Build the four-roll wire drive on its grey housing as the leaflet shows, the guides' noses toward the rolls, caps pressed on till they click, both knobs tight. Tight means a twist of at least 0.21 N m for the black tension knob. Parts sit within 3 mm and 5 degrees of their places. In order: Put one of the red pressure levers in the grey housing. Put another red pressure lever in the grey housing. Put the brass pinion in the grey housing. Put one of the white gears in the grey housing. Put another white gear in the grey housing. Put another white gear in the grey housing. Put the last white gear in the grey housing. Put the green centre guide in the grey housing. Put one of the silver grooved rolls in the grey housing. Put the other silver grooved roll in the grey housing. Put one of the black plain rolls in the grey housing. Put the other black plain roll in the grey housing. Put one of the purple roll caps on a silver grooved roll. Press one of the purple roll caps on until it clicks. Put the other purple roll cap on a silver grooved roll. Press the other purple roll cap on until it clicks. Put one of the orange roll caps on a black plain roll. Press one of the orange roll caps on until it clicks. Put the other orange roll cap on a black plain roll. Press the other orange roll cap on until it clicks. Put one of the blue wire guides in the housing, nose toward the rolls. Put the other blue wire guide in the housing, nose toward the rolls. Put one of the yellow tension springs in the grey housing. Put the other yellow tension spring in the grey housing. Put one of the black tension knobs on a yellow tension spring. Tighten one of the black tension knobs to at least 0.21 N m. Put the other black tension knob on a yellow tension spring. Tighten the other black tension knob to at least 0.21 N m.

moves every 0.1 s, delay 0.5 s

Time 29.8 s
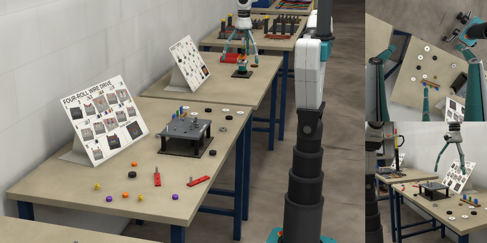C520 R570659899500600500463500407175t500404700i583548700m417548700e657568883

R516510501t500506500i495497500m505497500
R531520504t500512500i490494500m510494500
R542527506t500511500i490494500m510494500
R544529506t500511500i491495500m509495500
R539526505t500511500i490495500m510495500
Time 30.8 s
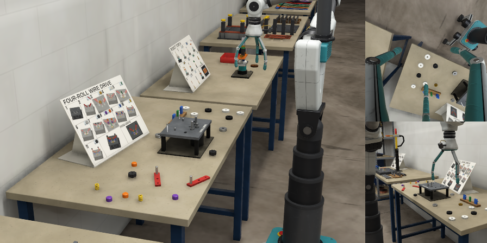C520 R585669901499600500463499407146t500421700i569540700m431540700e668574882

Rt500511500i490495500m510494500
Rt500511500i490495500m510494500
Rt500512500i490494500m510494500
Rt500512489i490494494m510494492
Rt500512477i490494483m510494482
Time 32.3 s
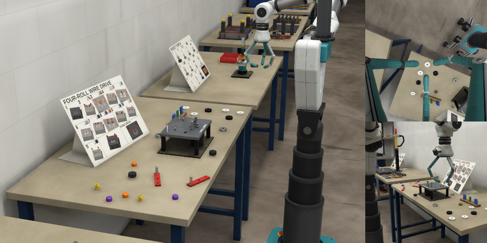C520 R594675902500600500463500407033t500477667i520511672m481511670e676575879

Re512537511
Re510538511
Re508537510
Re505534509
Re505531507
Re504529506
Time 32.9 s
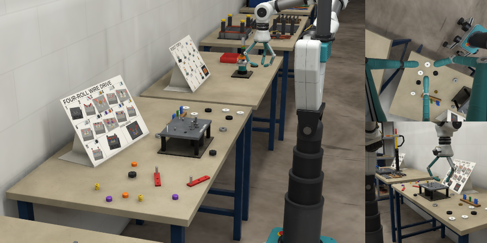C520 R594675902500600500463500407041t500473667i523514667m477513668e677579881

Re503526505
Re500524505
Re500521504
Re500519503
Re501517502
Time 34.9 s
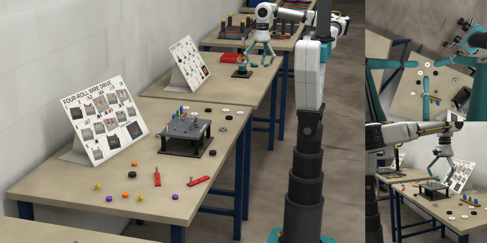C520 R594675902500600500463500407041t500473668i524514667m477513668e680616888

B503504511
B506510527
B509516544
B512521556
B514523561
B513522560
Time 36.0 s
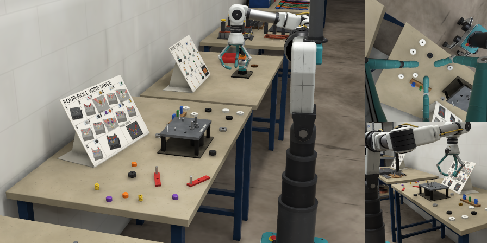C520 R556675886500600500481500402041t500473668i524514667m477513668e648617889

hold
hold
hold
hold
hold
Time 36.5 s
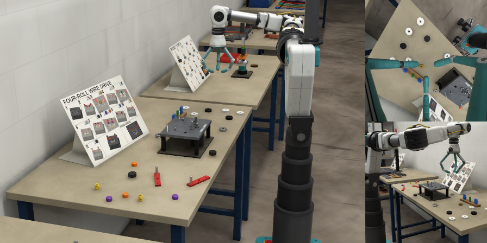C520 R539675874500600500491500400041t500473668i524514667m477513668e626617886

hold
hold
hold
R501495494
R500493487500499500500
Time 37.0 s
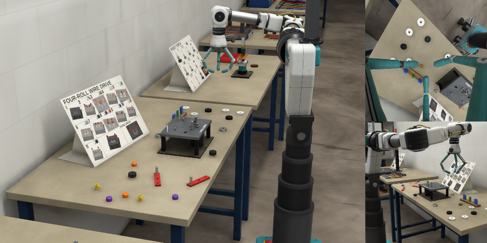C520 R539675875500600500491500400041t500473668i524514667m477513668e626617886

R497496474500497500500
R495502461500495500500
R493508448500493500500
R493511440500492500500
R492513435500491500500
R492514434500490500500
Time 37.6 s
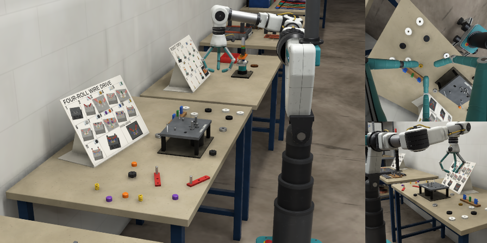C520 R539674872500600500492500400041t500473668i524514667m477513668e625617886

R492515434499490500500
R492515434499490500500
R492514434499491500500e450504496
R492514434499491500500e446503492
R492514435499490500500e441503486
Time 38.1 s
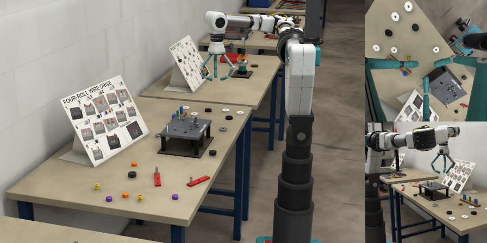C520 R535678848500600501503501400041t500473668i524514667m477513668e615617888

R492515434499490500500e439505482
R492515434500490500500e437507478
R492514434500491500500e437508473
R493515434499490501500e439509466
R492514435499490501500
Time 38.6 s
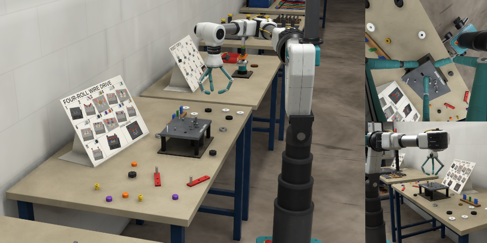C520 R531685819500600500518500402041t500473668i524514667m477513668e590618886

R492515435499490500500
R492515435500491500500
R492515434500491500500
R493514434499490501500
R493514434499490501500e461510446
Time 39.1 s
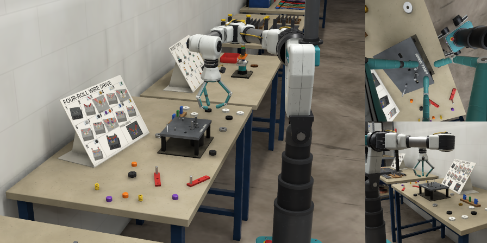C520 R526693789500600500534500406041t500473668i524514667m477513668e559621874

R492514435499490501500e466510445
R492515435499491501500e470509442
R492515435499491501500
R492515435499491500500
R492515436500490500500
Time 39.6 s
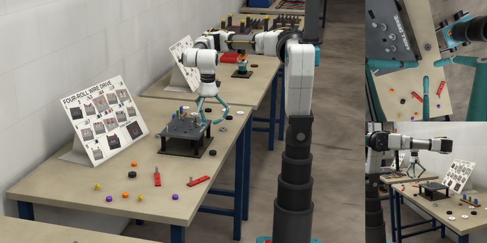C520 R522700760501600501548500412041t500473668i524514667m477513668e533627850

R492514438500490501500
R494513442499491501500
R495512450499493501500
R496512459499495501500
R496511470
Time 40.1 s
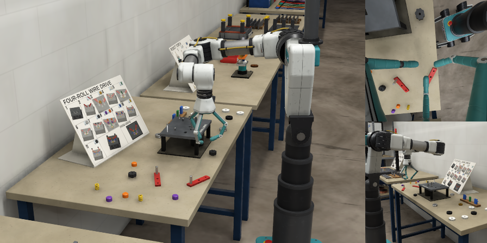C520 R518707731501600500560500420041t500473668i524514667m477513668e519631822

R498510480
R500509490
R501507496
hold
R500501499
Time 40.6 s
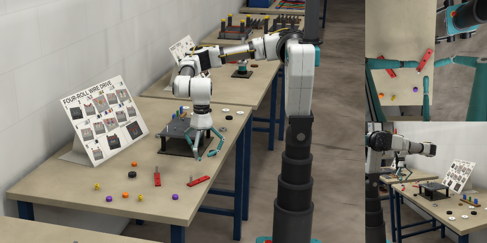C520 R515713708501600501569500428041t500473668i524514667m477513668e514635797

hold
hold
hold
R498505501
R496511502
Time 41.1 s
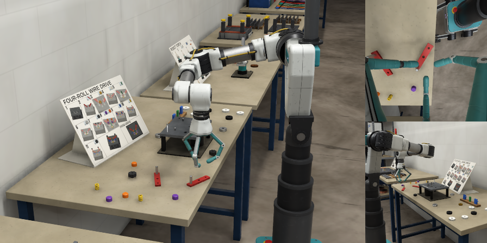C520 R514717704500600500569500428041t500473668i524514667m477513668e515638793

R496519502
R498525500
R501533499
R501537498
R501533499500501500500
R501525499
R501515500
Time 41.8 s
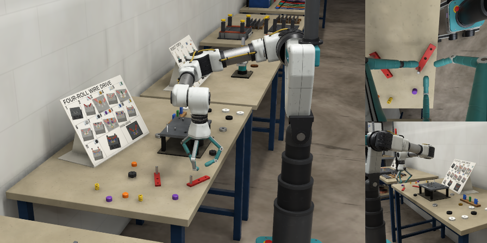C520 R513722705500600500569500428041t500473668i524514667m477513668e515639793

R501508499
hold
hold
R501501499
hold
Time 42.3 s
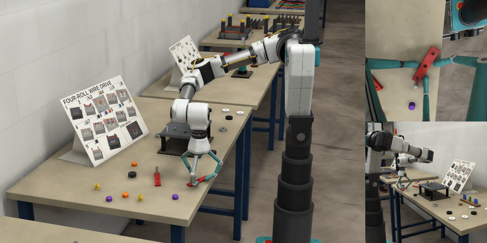C520 R513736705500600500569500427041t500473668i524514667m477513668e517647792

hold
Rt500504501i496497500m505498500
hold
Rt500504501i496498500m505497500
Rt500504501i496498500m504497500
Rt500500501i496498500m504497499
Rt500499500i500499500m505497499
Rt500501500i499499500m501499499
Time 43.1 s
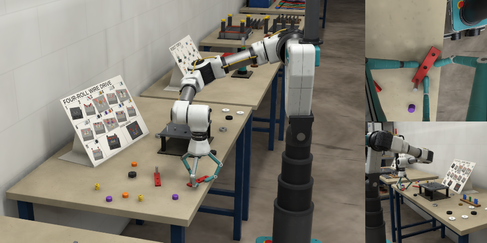C520 R513737705500600500568500427038t500475667i523513667m478513668e517648792

Rt500504499i497498498m502498498
R501497500
R501490499t500504499
R501478501500498500500i498497499m502497499
R501466503500495500500
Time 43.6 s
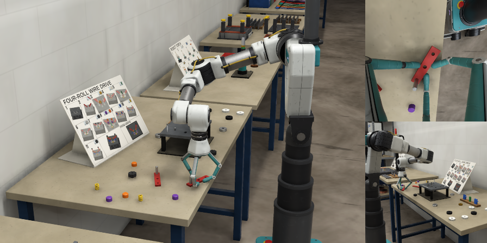C520 R513737705500600500569500427027t500477667i518510668m485510668e517648792

R499456511500491500500
R498451521500486500500
R496452533500483500500
R495458544501481500500
R494465551501481500500
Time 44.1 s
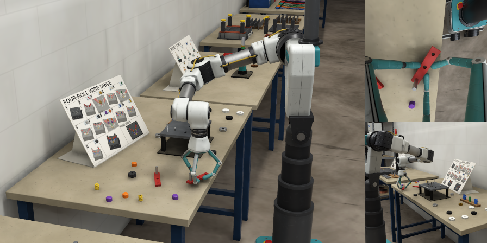C520 R513732705500600500570500428026t500478667i516510667m485510667e517647793

R494470555501481499500
R493473557500481499500e513479557
R493474557501481500500
R494474557501481500500t500504498i500497499m500497499
R494474556501481500500
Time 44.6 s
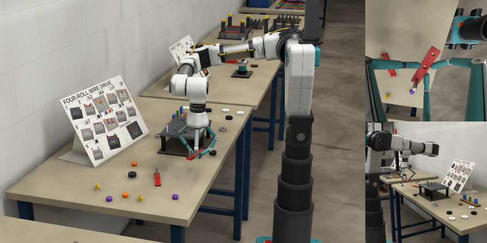C520 R511713719500600500584500446025t500478667i516510667m485510667e515635805

R493475557501481499500
R493476557501481500500
R493478558500481500500
R493480559500480500500
R493484560501480499500
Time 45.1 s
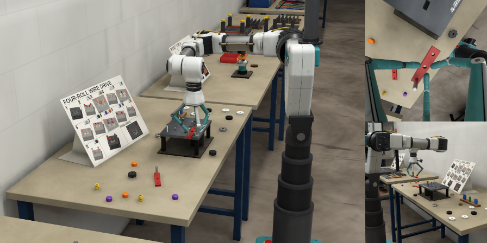C520 R508701745500600500597500474025t500478667i515510667m486509667e521625830

R493488561501481500500
R493493561501481500500e541495539
R493496562501481500500e541496535
R493503559501481500500
R493511554501482500500
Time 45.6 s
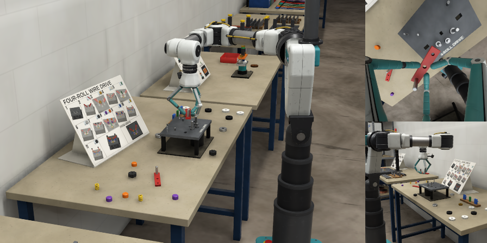C520 R504691772500600499600500504025t500478667i515510667m486509667e535620853

R495519544501484500500
R497524531501487500500
R498526517501491500500
R500523507
R500517502
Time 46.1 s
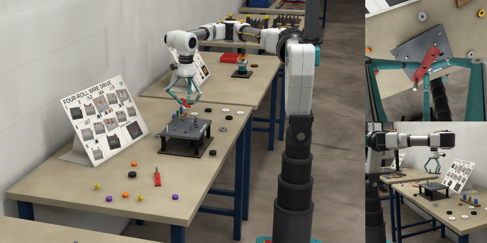C520 R500690800500600500594500533025t500478667i515510667m486509667e553618869

R501510500500500501500
R501505499
hold
hold
R501499499
